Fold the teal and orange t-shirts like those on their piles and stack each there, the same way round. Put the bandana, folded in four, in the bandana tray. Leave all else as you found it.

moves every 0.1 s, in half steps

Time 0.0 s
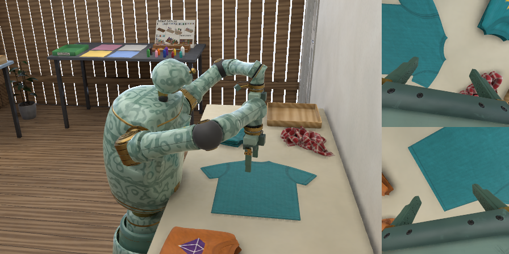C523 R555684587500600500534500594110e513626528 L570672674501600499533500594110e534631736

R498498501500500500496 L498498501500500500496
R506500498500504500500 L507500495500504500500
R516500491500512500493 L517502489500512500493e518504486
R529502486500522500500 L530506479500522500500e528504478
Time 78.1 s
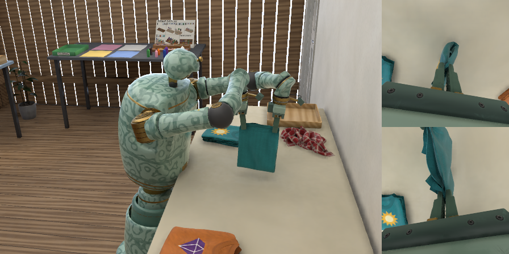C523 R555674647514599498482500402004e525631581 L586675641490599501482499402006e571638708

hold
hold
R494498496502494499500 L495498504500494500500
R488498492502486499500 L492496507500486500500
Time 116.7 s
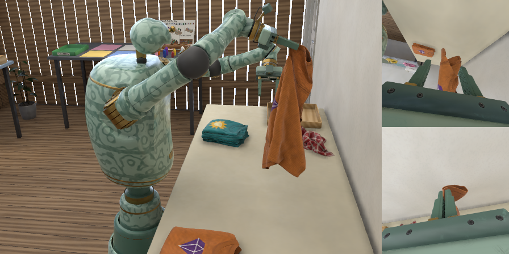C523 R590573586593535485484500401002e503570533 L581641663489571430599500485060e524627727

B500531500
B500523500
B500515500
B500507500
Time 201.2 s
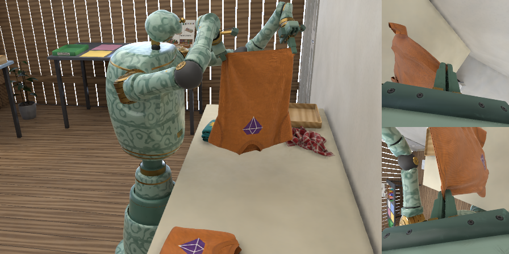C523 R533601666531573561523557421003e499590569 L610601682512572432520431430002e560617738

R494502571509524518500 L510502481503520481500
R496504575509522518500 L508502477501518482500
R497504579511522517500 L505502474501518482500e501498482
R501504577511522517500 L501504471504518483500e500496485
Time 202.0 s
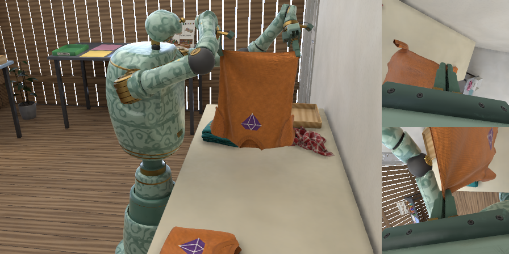C523 R533603693531573561489567426003e509585591 L612603673512572432489433427002e561617730

hold
R497498499
hold
hold
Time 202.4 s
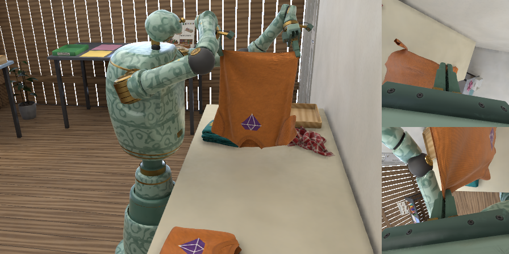C523 R533603693531573561489567426003e509585591 L612603673512572432489433427002e561617730

hold
hold
hold
hold
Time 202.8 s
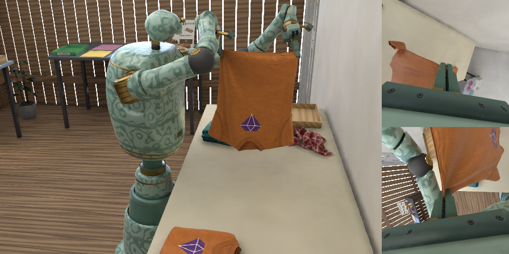C523 R533603693532573561489567426003e509585591 L612603673512572432489433427002e561617730

hold
hold
hold
hold
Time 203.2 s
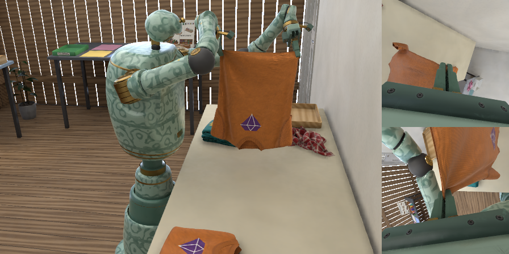C523 R533603693532573561489567426003e509585591 L612603673512572432489433427002e561617730

hold
hold
hold
hold
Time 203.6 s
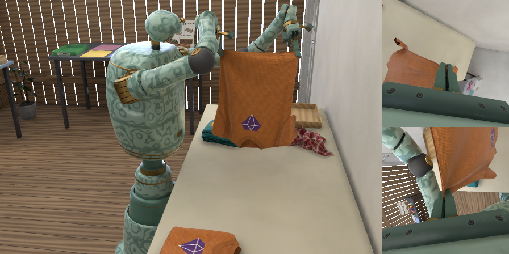C523 R533603693532573561489567426003e509585591 L612603673512572432489433427002e561617730

hold
hold
hold
hold
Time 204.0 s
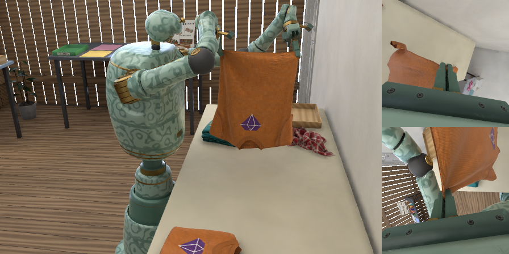C523 R533603693532573561489567426003e509585591 L612603673512572432489433427002e561617730

hold
hold
hold
hold
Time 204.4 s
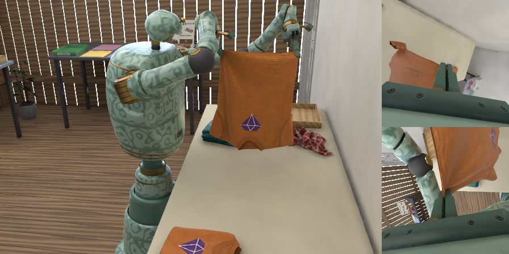C523 R533603693532573561489567426003e509585591 L612603673512572432489433427002e561617730

hold
hold
hold
hold
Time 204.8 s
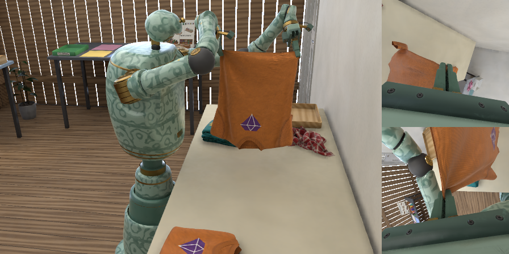C523 R533603693532573561489567426003e509585591 L612603673512572432489433427002e561617730

hold
hold
hold
hold
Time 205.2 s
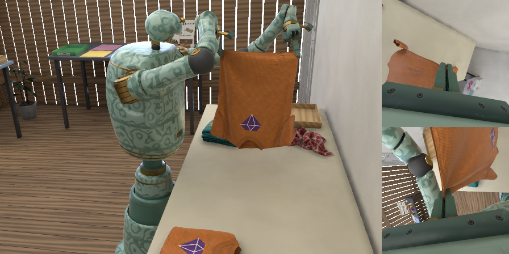C523 R533603693532573561489567426003e509585591 L612603673512572432489433427002e561617730

hold
hold
hold
hold
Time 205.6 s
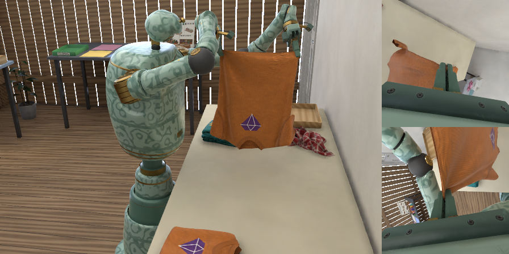C523 R533603693532573561489567426003e509585591 L612603673512572432489433427002e561617730

hold
hold
hold
hold
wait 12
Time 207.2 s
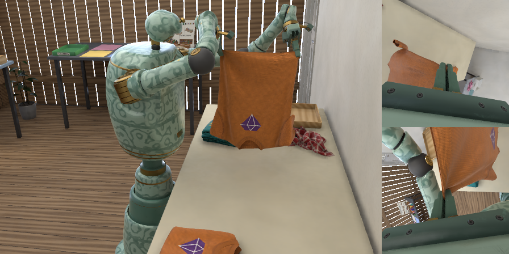C523 R533603693532573561489567426003e509585591 L612603673512572432489433427002e561617730

R497514499 L498514501
R499532498 L497532499
R500548494 L498548494
R498556490 L498556490
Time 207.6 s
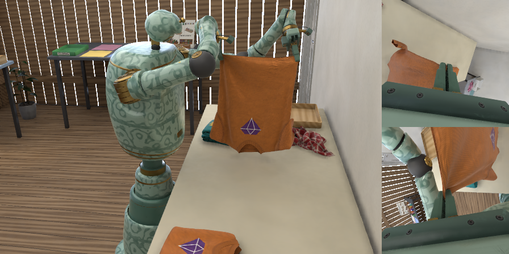C523 R533609692532573561489567426003e510588589 L612609673512572432489433427002e560622731

R495556483498500501500 L495556483502502499500
R493550473496500501500 L492550475506500500500
R493544460496500500500 L491544462508500499500
R491542450494500500500 L490542452509500496500
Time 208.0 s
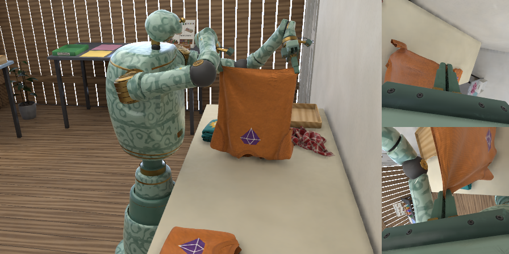C523 R532621687531574560489565425003e510594583 L611621668512575435489436424002e559630728

R489542446492502501500 L490540448509500496500e493526460
R490542448492502501500 L491542452509498496500
R491542452491500499500 L492542454511498496500
R491540452489500500500 L490540454513500495500
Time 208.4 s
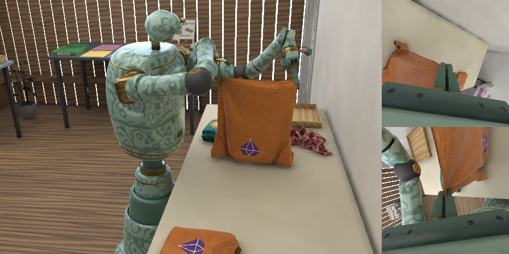C523 R530630675532577555488561422003e506599574 L610630657515579441488442420002e558635720

R491540450490502502500 L490538454511500496500
R491540450490502502500 L490540454511498496500
R491540450489500500500 L490540454512498497500
R491538452489500500500 L491540456512500497500
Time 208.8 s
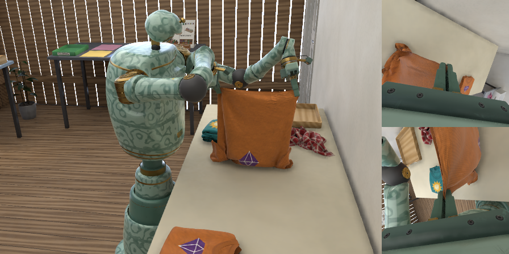C523 R529639664532581549487555418003e501602566 L608639646517584448487450415002e556638713

R491540452489500500500 L491538456511500496500
R491540452489502500500 L493540455512498493500
R491540452487502501500 L493540455514498492500
R489542451486500501500 L491540456516498491500
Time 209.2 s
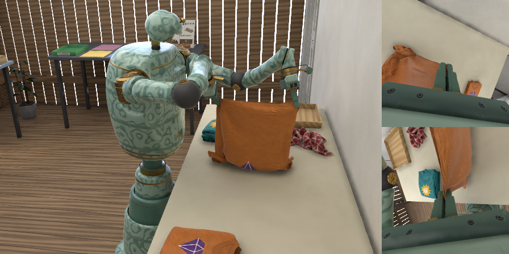C523 R527648654532585542487548413003e496604560 L607648637520588456486459410002e554639706

R491542452486500501500 L491540456518498491500
R491540452487502501500 L492540458515498490500
R491540452487502501500 L494540457515498490500
R491542452486500501500 L494540457515498490500
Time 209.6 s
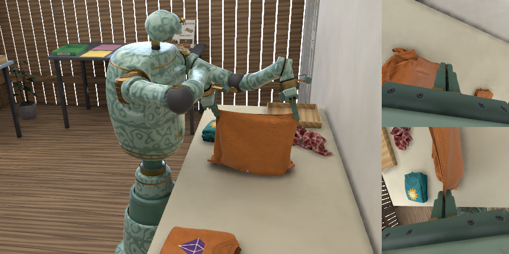C523 R525657643532589534486540409003e490606554 L606657627527591468485471405002e551638697

R491542452486500501500e479500485 L492540458515498490500
R492540454486500501500 L493538460516498491500
R494530464489502500500 L496530467512498493500
R494520474492502501500 L496518478509498494500
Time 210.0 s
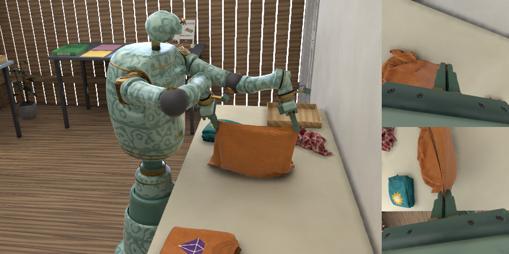C523 R524666633531592525486531406003e486607551 L604666618533592479485483403002e547635688

R496510489 L497508493
R499502498497500499500 L499502498
hold
hold
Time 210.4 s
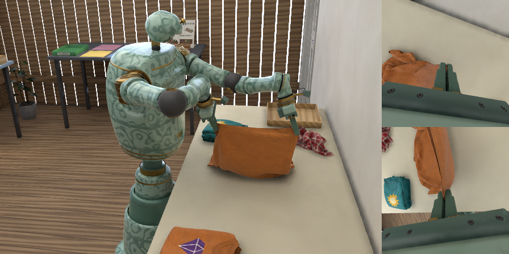C523 R524667632531592523486529405003e486607550 L604667617534592481485485402002e546634686

hold
hold
hold
hold
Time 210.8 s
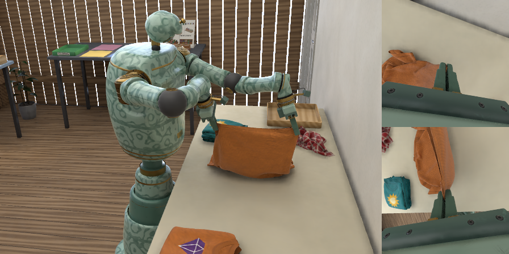C523 R524667632532592523486529405003e486607550 L604667617534592481485485402002e546634686

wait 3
R498500501
hold
hold
L499498503
R500498504 L500498504 B500499500
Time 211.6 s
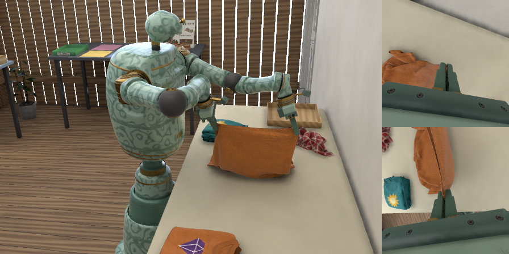C523 R524667632532592523486529405003e486607550 L604667617534592481485485402002e546635686

R500498506 L500500506 B501497500
R501500508 L499498509 B501496500
R502500510 L500498511 B501495500
R501498514 L501498514 B501494500
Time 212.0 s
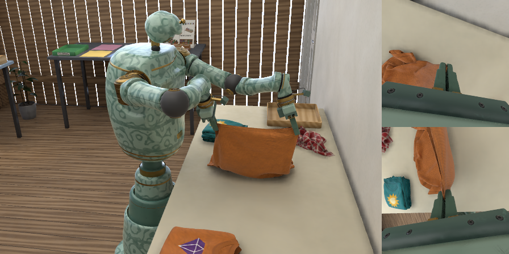C523 R524667632531592523486529405003e487607550 L604667617534592481485485402002e546636686

R500498515 L502498516 B502493500
R500500517 L500500517 B502492500
R503500518 L501500519 B502490500
R502498521 L502500521 B502489500
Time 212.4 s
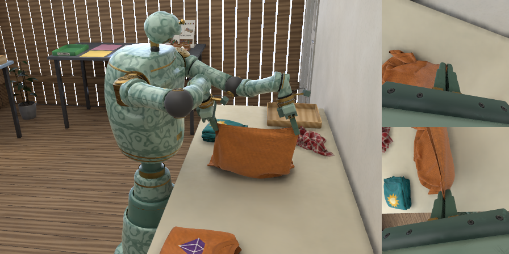C523 R524667632531592523486529405003e490607549 L604667618534592480485485402002e547639686

R501498523 L503500523 B502489500
R501500525 L501500525 B503488499
R502500527 L503498529 B503487500
R504500526 L504498526 B503487500
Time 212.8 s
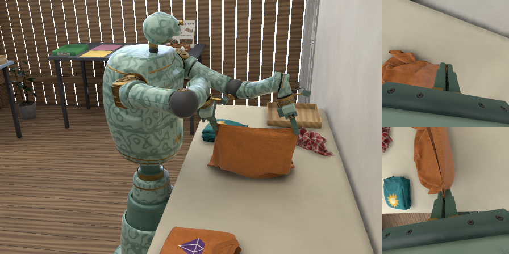C523 R524667632531592523485529405003e495607549 L604667618534592480485485402002e548642685

R503498529 L503500529 B503486500
R502498532 L504498531 B503485500
R504498531 L504500533 B503484500
R504500533 L504500531 B503484500
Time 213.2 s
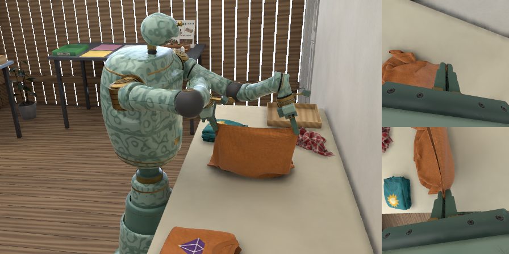C523 R524667632531592523485529405003e499607548 L604667618534592480485485402002e548645684

R503500533 L503500533 B504484500
R503498535 L503498535 B504484500
R505498535e522492532 L505500535 B504483500
R503500533 L504498533 B503483500
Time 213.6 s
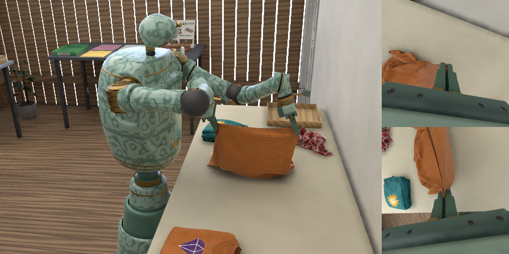C523 R524667632531592523485529405003e503607548 L604667618534592480485485402002e548647682

R502500532 L503498533502500499500 B503484500
R503500533 L503500535 B504483500
R505498535 L505500535 B504483500
R504498533 L504500533e497512520 B504484500
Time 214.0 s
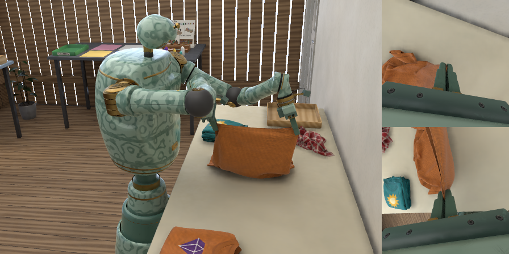C523 R524667632531592523485529405003e506607548 L604667618534592481485485402002e547649681

R503498533 L503498533 B503484500
R503498533 L503498533 B503485500
R504500531 L504498531 B503485500
R505500528 L505500528 B503485500
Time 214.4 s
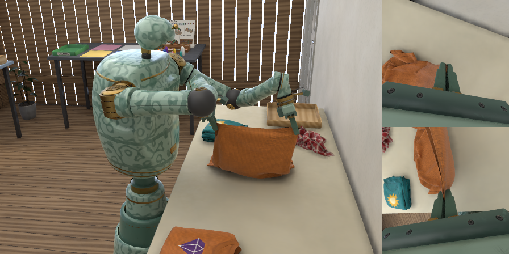C523 R524667632531592523485529405003e509607548 L604667618534592481485485402002e546651679

R502498527 L502500527 B503486500
R501498525 L502498527 B503487499
R501498525 L504498526 B503488500
R503500525 L503500523 B503489500
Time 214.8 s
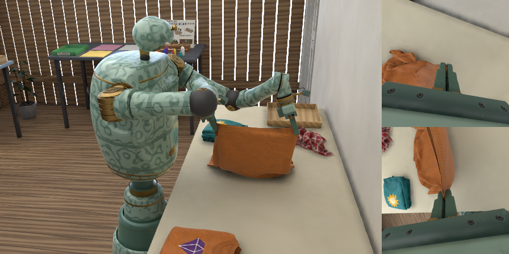C523 R524667632531592523485529405003e510607548 L604667618534592481485485402002e545652677

R503500523 L503500523 B502489500
R501498519 L502500521 B502490500
R500498517 L500498517 B502492500
R500498515 L501498514 B502493500
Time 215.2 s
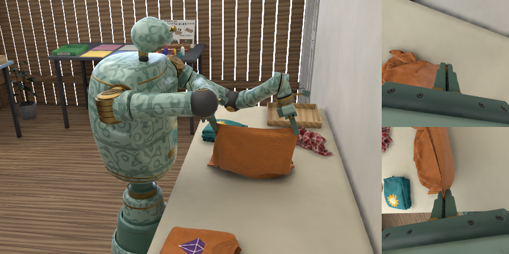C523 R524667632531592523485529405003e510607548 L604667618534592481485485402002e545653676

R501500514 L501498514 B501493500
R502498510 L500498511 B501494500
R499498507 L499498507 B501496500
R499498507 L500500506 B501497500
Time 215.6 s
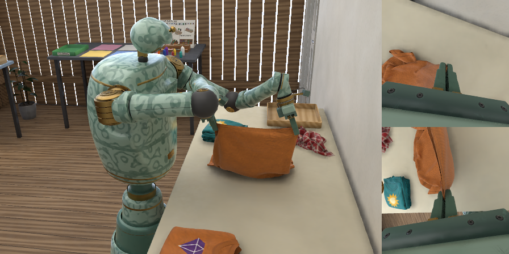C523 R524667632531592523485529405003e511607548 L604667617534592481485485402002e544653675

R500500506
L499498503
hold
hold
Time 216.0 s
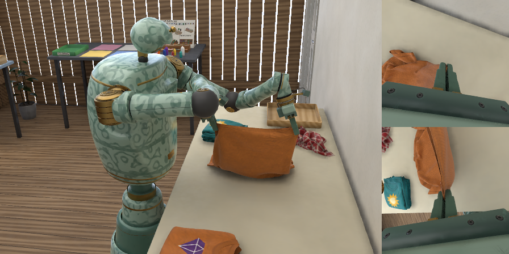C523 R524667632531592523485529405003e511607548 L604667618534592481485485402002e544653676

L500500500
hold
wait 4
L498498501
R498498501e502502499 L498496501e504504500
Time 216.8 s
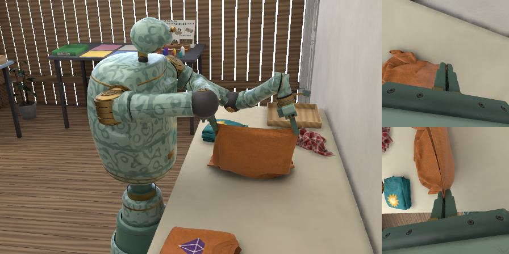C523 R524667632531592523485529405003e511607548 L604667618534592481485485402002e544653676

Re502506499 Le508508499
Re504508500 L500498500e512512497
Re504508500 Le514512497
Re504512500 Le514514499
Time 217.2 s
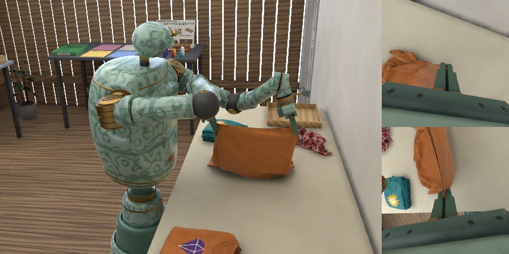C523 R524667632531592523485529405003e511609548 L604667618534592481485485402002e546656675

R498496501e506514500 Le517514500
Re506514500 L500498500e519516499
Re506514500 Le522514500
Re507516501 Le522512502
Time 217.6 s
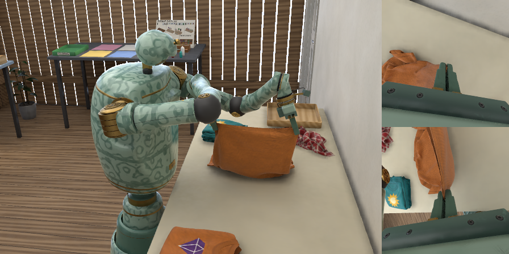C523 R524667632532592523485529405003e513612548 L604667618534592481485485402002e550659675

Re507516501 Le523512504
Re507516501 Le524510506
R498500501e507518501 Le525508507
Re507518501 Le525506507
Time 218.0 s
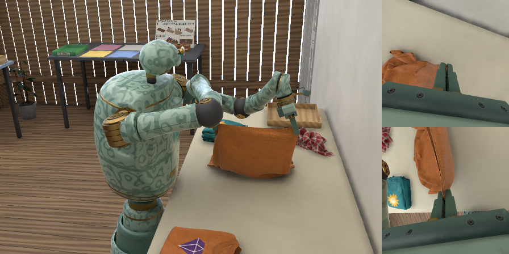C523 R524667632532592523485529405003e514616548 L604667618534592481485485402002e555661677

Re507518501 Le525504507
Re507518501 Le523504508
Re507518501 Le523502508
Re507518501 Le523502508
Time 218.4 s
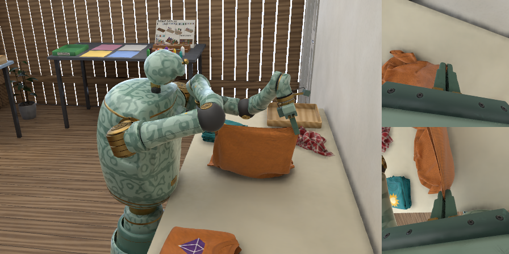C523 R524667632532592523485529405003e516620548 L604667618534592481485485402002e560663678

R498500501e508518503 L500500500e520502507
Re505514502 Le516502507
R498500501e503510501 Le510502504
Re503508501 L498500501e508502503
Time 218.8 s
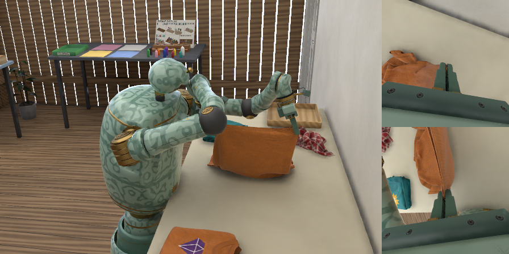C523 R524667632532592523485529405003e517623548 L604667618534592481485485402002e564663680

hold
R500502500
hold
hold
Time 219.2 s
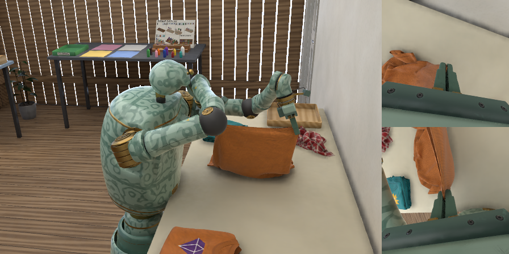C523 R524667632532592523485529405003e517623549 L604667618534592481485485402002e564663680

hold
hold
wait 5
R497500499 L499500498
R496508489 L497508488e501504497
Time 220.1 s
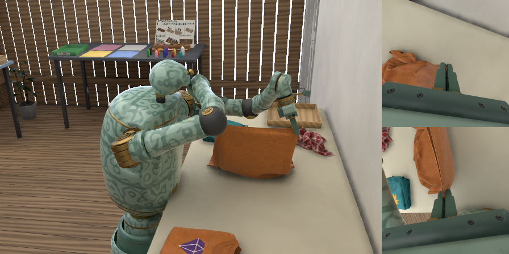C523 R524667632532592523485529405003e517624548 L604667617534592481485485402002e564663680

R495518476499500503500 L495518476498500501500e500506496
R494528464 L494530464496500501500e500508494
R492536458497498503500 L492536458496500501500e498516484
R490540454498498505500 L490540454496500501500e496528474
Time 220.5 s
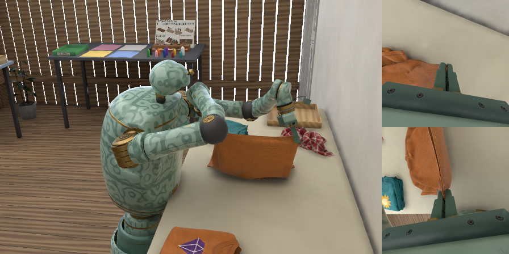C523 R522674624529593523486528405003e518628542 L603674609533592479485483403002e564665677

R492540454498498505500 L491540452496500501500
R491540452498500505500 L491540452496500500500
R490538452498500505500 L490538454496500500500
R490540454 L490538454494502502500
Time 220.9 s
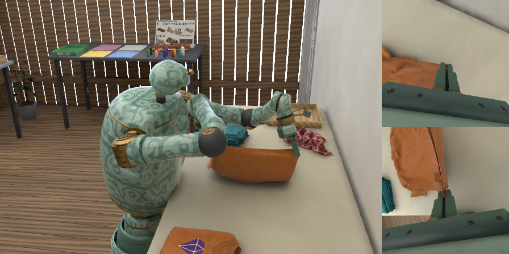C523 R521683614526594522485526405003e517634532 L602683599532592476485480403002e563672670

R490540454497498503500 L491540452494502502500
R490540454498498505500 L491540452496500500500
R490540454498498505500 L490540454496500500500
R490540452497500503500 L490540454494500502500
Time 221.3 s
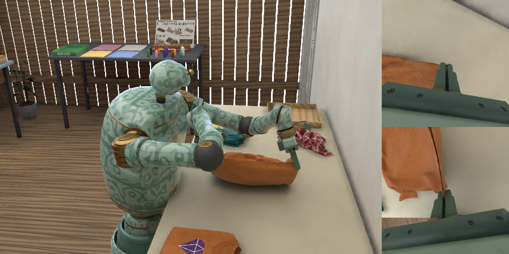C523 R519692604523595521486524404003e513640522 L600692588531591472485476404002e561678663

R492540454497500503500 L490540454493500503500
R492540454497500503500 L490540454494500502500
R490542454497500503500 L490542454494500502500
R491542456497500503500 L490542454493500503500
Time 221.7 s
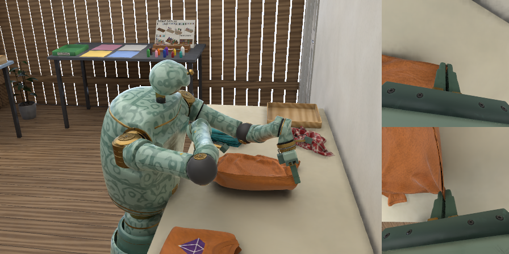C523 R517701594520596519485522404003e508646512 L598701578528591469486472405002e558683656

R491542456 L490540454492502501500e480528471
R490540454497500503500 L490540454492502501500
R490540452 L490540452493500503500
R491538452497500503500 L490538452494500502500
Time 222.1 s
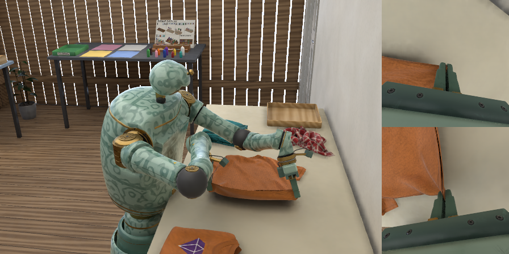C523 R516711583518597518485521403003e501652503 L597710568526590464486467407002e554688650

R491536452497498503500 L490536452494500500500
R491536452497498503500 L491534452
R489534451495500504500 L491532450498500501500
R490532448496500506500 L490530448
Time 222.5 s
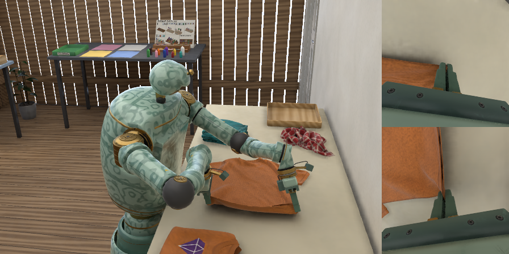C523 R514719572515598515485517403003e491655495 L595718557525589463486465407002e550688642

R491530450496500506500 L491528450
R490524459495500504500 L493522460
R493514473 L494514474
R497506486498500501500 L497506488
